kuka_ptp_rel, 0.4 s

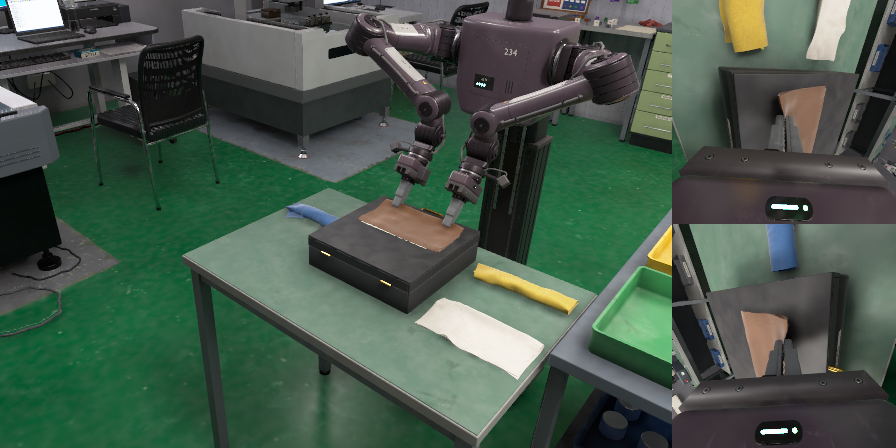R joints 102 17 -122 113 -62 -37 94, 496 -52 112, 60 0 -80, -80 0 -60, 2. L joints 102 30 -124 118 -56 -40 82, 496 106 113, 60 -1 -80, 80 -1 60, 2. Torso joints 709. Base. Camera 1622 733 797, -65 -58 -48, -67 74 1

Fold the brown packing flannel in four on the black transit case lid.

R: PTP_REL {A1 0.06, A2 0.14, A3 0.06, A4 -0.03, A5 0.02, A6 0.22, A7 -0.18}
R: GRIP(12.0)
L: PTP_REL {A1 0.07, A2 -0.13, A3 0.29, A4 -0.14, A5 -0.31, A6 0.38, A7 0.14}
L: GRIP(12.0)
